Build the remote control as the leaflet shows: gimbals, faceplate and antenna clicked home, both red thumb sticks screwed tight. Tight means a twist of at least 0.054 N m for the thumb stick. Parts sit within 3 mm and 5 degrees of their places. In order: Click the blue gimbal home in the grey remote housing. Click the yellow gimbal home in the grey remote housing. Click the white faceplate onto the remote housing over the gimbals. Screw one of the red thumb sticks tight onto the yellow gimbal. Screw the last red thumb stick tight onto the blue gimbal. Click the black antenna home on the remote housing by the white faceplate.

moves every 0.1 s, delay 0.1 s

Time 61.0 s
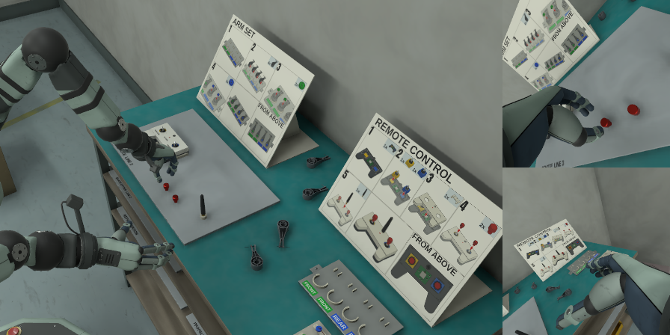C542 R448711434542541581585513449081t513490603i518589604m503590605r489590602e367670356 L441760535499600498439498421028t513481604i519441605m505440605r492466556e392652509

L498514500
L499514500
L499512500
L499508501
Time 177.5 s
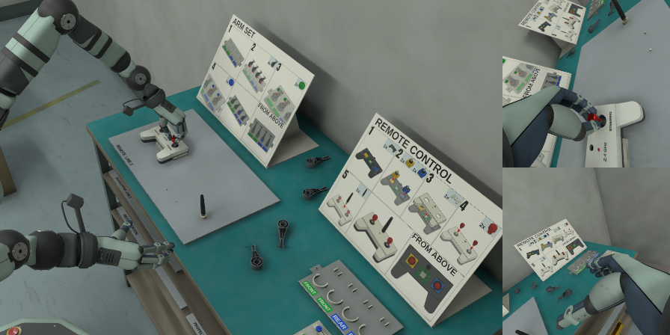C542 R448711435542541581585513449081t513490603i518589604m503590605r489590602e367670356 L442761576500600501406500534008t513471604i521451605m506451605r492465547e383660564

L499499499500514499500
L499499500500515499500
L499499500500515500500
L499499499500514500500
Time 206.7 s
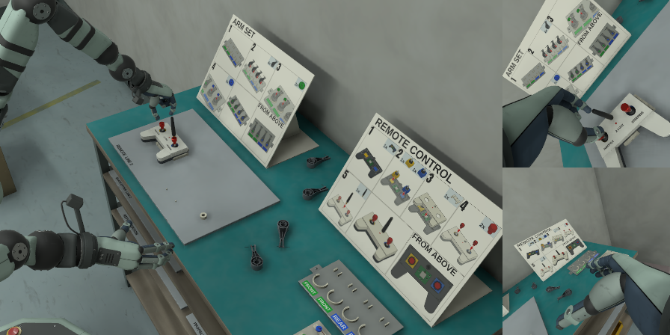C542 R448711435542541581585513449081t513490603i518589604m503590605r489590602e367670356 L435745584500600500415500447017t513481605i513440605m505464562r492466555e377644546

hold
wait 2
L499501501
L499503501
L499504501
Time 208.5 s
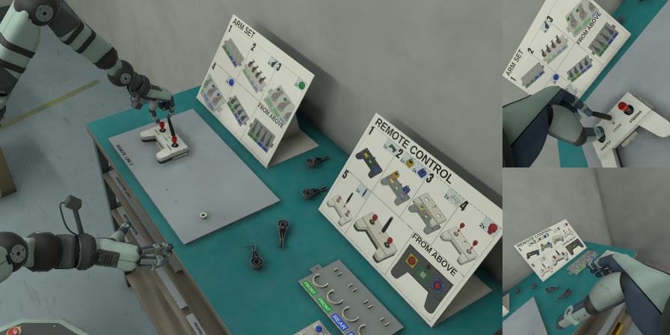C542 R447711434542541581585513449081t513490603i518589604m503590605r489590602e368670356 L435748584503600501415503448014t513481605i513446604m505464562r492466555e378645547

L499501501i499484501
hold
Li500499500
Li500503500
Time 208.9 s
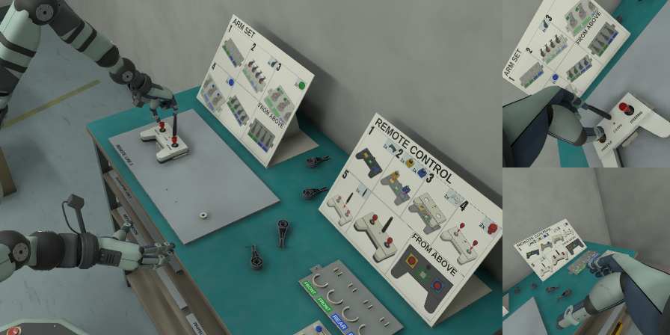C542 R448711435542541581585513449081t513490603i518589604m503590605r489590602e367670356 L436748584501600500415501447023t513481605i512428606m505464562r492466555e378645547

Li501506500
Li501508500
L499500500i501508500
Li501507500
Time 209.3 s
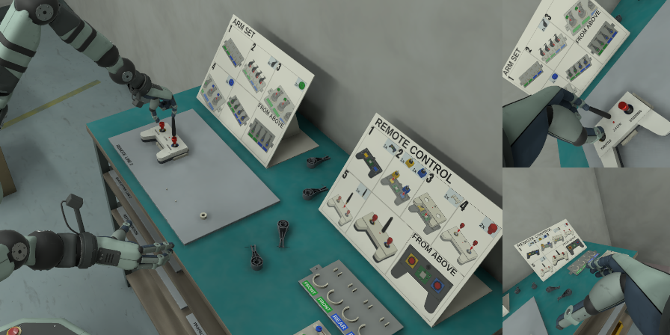C542 R448711434542541581585513449081t513490603i518589604m503590605r489590602e367670356 L435748584501600500415501447020t513482605i512434606m505464562r492466555e378645547

L499501500i501505499
L498504500i500504499
L498508500
L497510500
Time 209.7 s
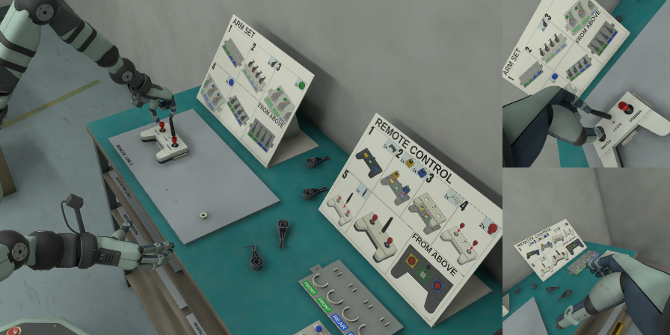C542 R448711434542541581585513449081t513490603i518589604m503590605r489590602e367670356 L435748584501600500415501447016t513482605i513442605m505464562r492466555e379645547

L496512501i500498501
L497512501
L498508500
L497505500i500499500
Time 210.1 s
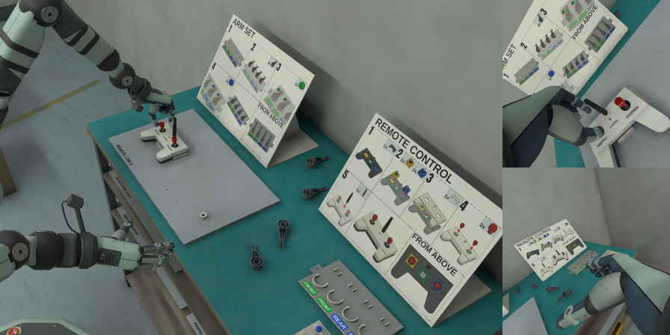C542 R448711435542541581585513449081t513490603i518589604m503590605r489590602e367670356 L435753584500600500415500447017t513481605i513440605m505464562r492466555e380647549

L497504500
hold
L500499500
L501493500
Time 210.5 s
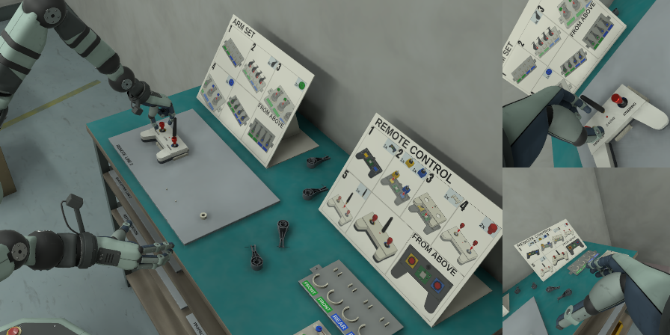C542 R448711435542541581585513449081t513490603i518589604m503590605r489590602e367670356 L434754584500600500415500447017t513481605i513439605m505464562r492466555e381648549

L502488499
L501486499
L501488499
L501493500
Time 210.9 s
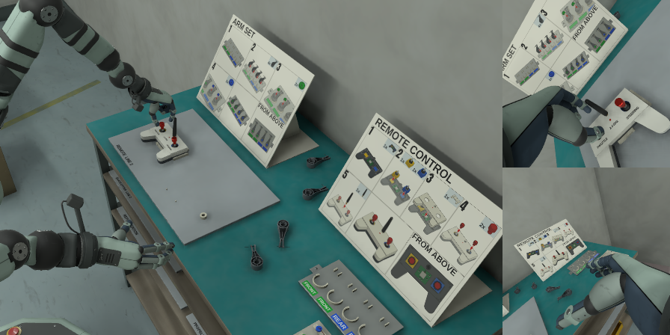C542 R448711435542541581585513449081t513490603i518589604m503590605r489590602e367670356 L435750584500600500415500447017t513481605i513439605m505464562r492466555e379645547

hold
hold
hold
hold
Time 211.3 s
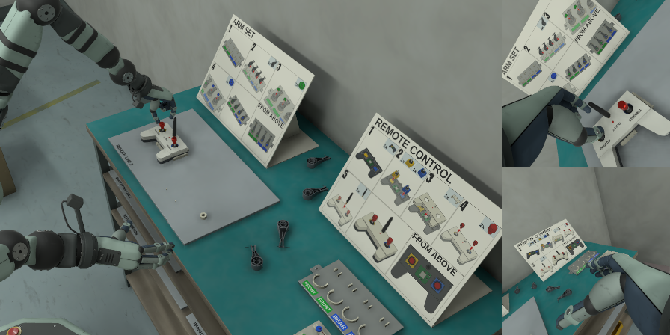C542 R448711435542541581585513449081t513490603i518589604m503590605r489590602e367670356 L436749584500600500415500447017t513481605i513439605m505464562r492466555e379645547

L497502500
L497506500
L497508500
L498507500
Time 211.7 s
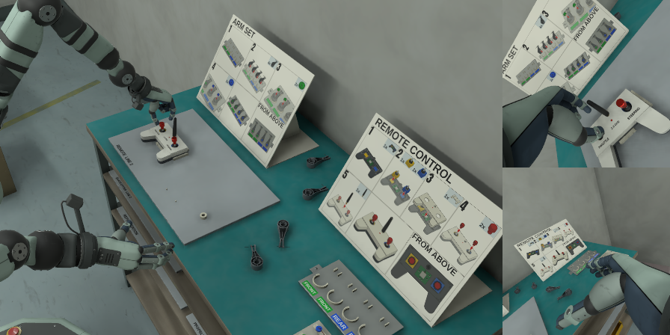C542 R448711435542541581585513449081t513490603i518589604m503590605r489590602e367670356 L435751584500600500415500447017t513481605i513439605m505464562r492466555e380646548

L498506500
L497507500
L497507500
L497507500
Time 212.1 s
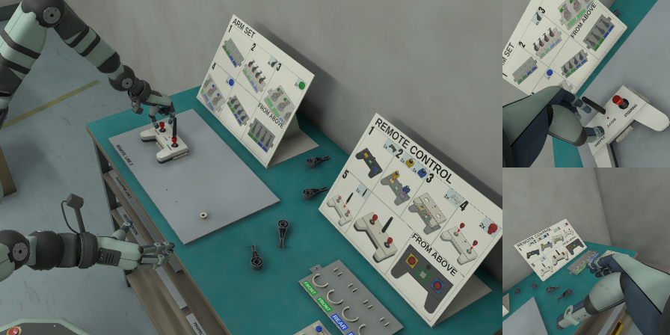C542 R448711435542541581585513449081t513490603i518589604m503590605r489590602e367670356 L434754584500600500415500447017t513481605i513439605m505464562r492466555e381648549

L498506501
L498505501
L498503500
L499500500
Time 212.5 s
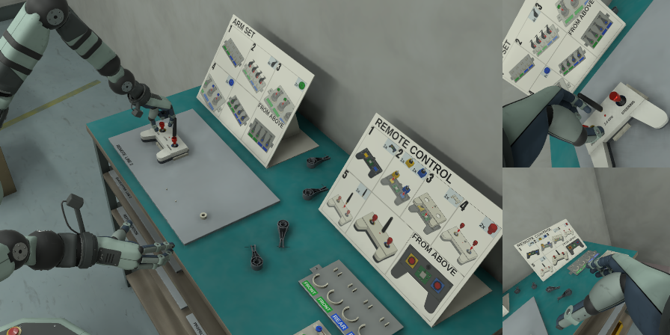C542 R448711435542541581585513449081t513490603i518589604m503590605r489590602e367670356 L434756585500600500415500447017t513481605i513439605m505464562r492466555e382649550

L500493499
L502486499
L502483499
L502484500
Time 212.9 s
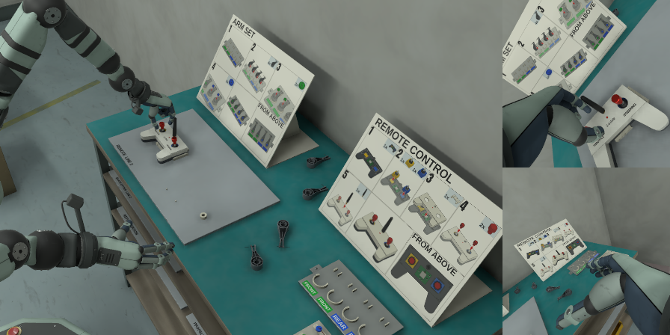C542 R448711435542541581585513449081t513490603i518589604m503590605r489590602e367670356 L435752584500600500415500447017t513481605i513439605m505464562r492466555e380647548

L501490500
hold
hold
hold
L498496500
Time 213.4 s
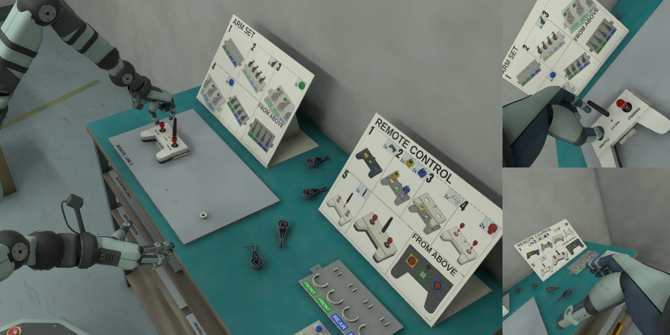C542 R448711435542541581585513449081t513490603i518589604m503590605r489590602e367670356 L435750584500600500415500447017t513481605i513439605m505464562r492466555e379646548

L497491500
L498487500
L499486500
L499491500
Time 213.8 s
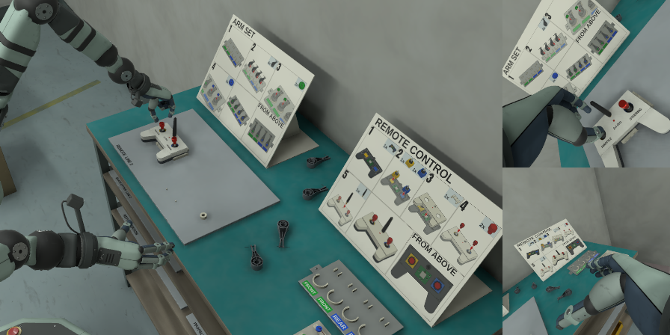C542 R448711435542541581585513449081t513490603i518589604m503590605r489590602e367670356 L435746584500600500415500447017t513481605i513439605m505464562r492466555e376643546

L499496500
hold
hold
hold
Lt512495500i500490500m500499503r500501501
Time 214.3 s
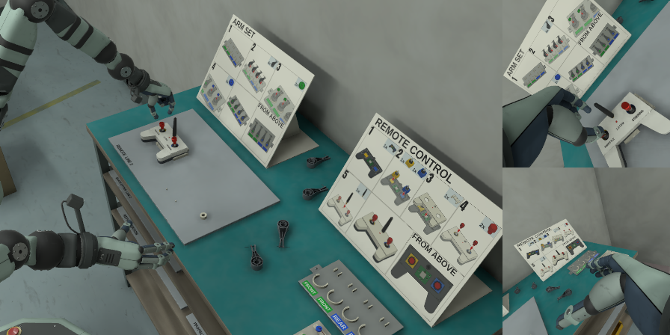C542 R448711435542541581585513449081t513490603i518589604m503590605r489590602e367670356 L435745584500600500415500447017t513481605i513439605m505464562r492466555e376643546

Lt533480494i500473497m499490527r500501514
Lt543462481i506452485m497454543r497479540
Lt532449468i507452478m498417525r494435540
Lt504447462i507469482m500417497r494417516
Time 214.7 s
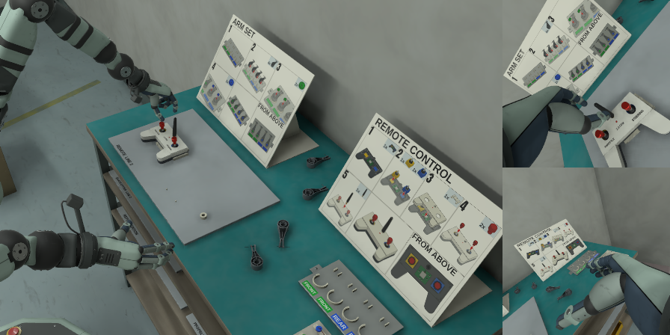C542 R448711435542541581585513449081t513490603i518589604m503590605r489590602e367670356 L435745584500600500415500447023t552458596i515404599m504442600r491461583e376643546

Lt491464473i505488491r497434491
Lt487483488i503495495r499470485
Lt491494497i502496496m500495494r500491492
L499500500500500499500m500498498r499494494
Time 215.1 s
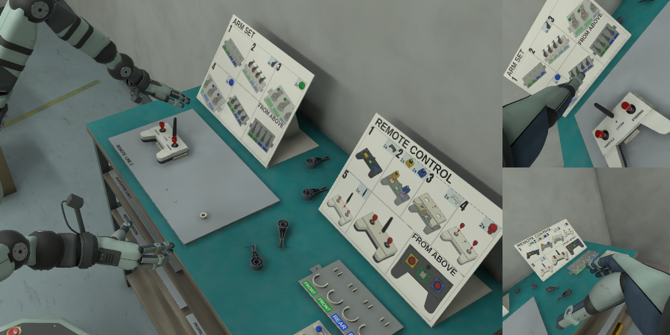C542 R448711435542541581585513449081t513490603i518589604m503590605r489590602e367670356 L435745584500600500415500447025t550414563i522382584m504373587r486383587e376643546

L502503500502500497500
L505507501504500494500
L510513502506500490500
L513518503508500487500
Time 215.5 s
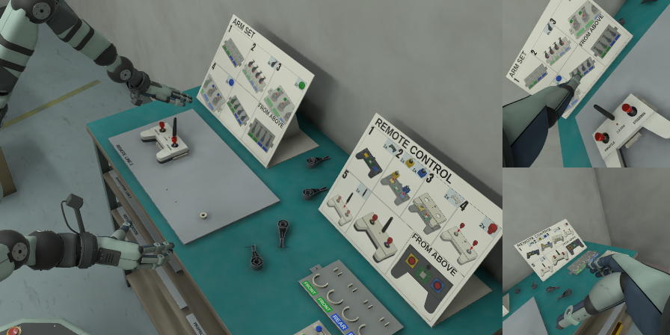C542 R448711435542541581585513449081t513490603i518589604m503590605r489590602e367670356 L437747585507600504415508448025t547413562i522379581m504371586r485379583e379645547

L515521504508500486500
L515521504508500486500
L515520504509500486500
L514519503509500486500
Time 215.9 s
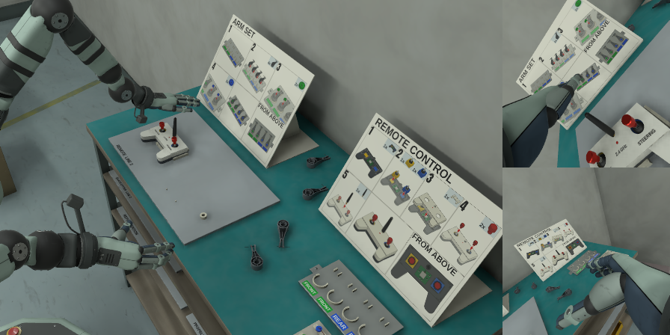C542 R448711435542541581585513449081t513490603i518589604m503590605r489590602e367670356 L444755587526595516419530450025t546413562i522379581m504371586r485379582e388655551

L511515503507500489500e520527502
L508510502505500491500
L503504500503500495500
L500501500
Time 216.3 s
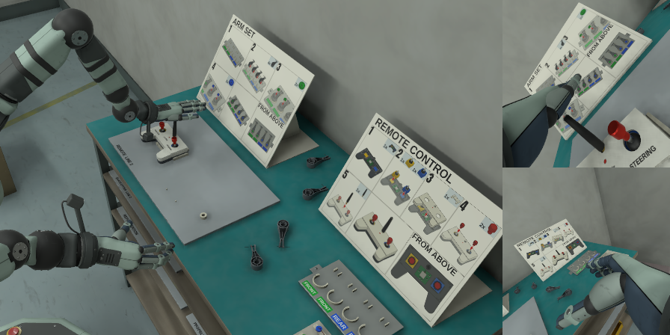C542 R448711435542541581585513449081t513490603i518589604m503590605r489590602e367670356 L449761588540589524425546454025t546413562i522379581m504371586r485379582e394664552

hold
hold
hold
L499500499
L499501498
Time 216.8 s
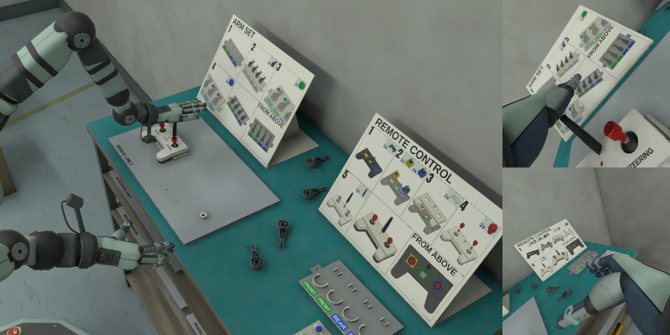C542 R448711435542541581585513449081t513490603i518589604m503590605r489590602e367670356 L449761588540588525425547454025t546413562i522379581m504371586r485379582e394664552

L499502498
L499502499
hold
L499501500
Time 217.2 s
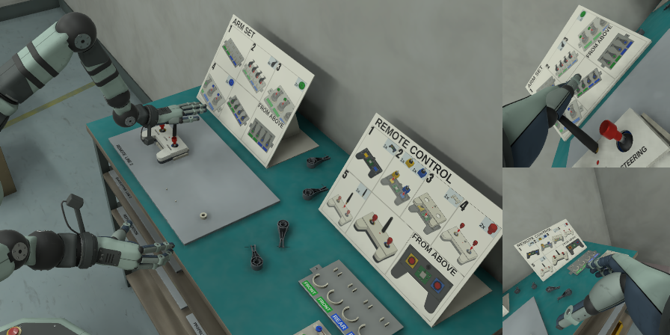C542 R448711435542541581585513449081t513490603i518589604m503590605r489590602e367670356 L449762587540588525425547454025t546413562i522379581m504371586r485379582e395665552

L499502500
L499502500
L499502500
L499502500
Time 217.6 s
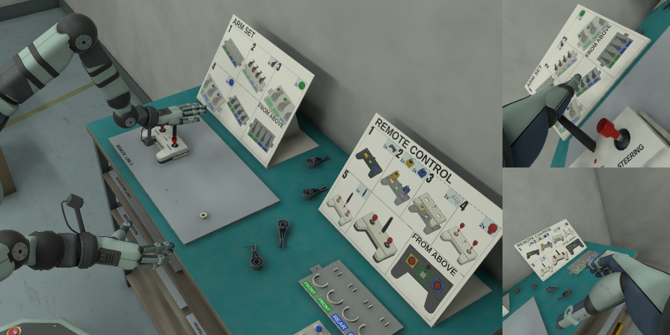C542 R448711435542541581585513449081t513490603i518589604m503590605r489590602e367670356 L449763587540588525425547454025t546413562i522379581m504371586r485379582e395666552

L499502500
L499502500
L497502500
L496501500
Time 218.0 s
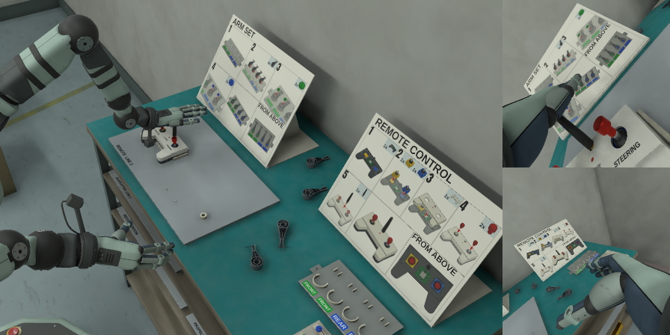C542 R448711435542541581585513449081t513490603i518589604m503590605r489590602e367670356 L449764587540588525425547454025t546413562i522379581m504371586r485379582e395667553

L495501501
L494502501
L494502501
L495502501
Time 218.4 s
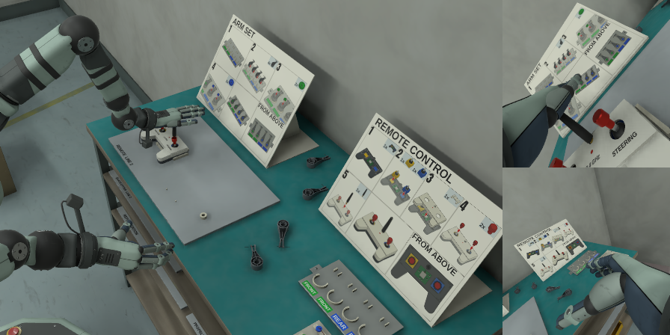C542 R448711435542541581585513449081t513490603i518589604m503590605r489590602e367670356 L447765587540588525425547454025t546413562i522379581m504371586r485379582e396667553

L497502501
hold
hold
L498502501
L497502501
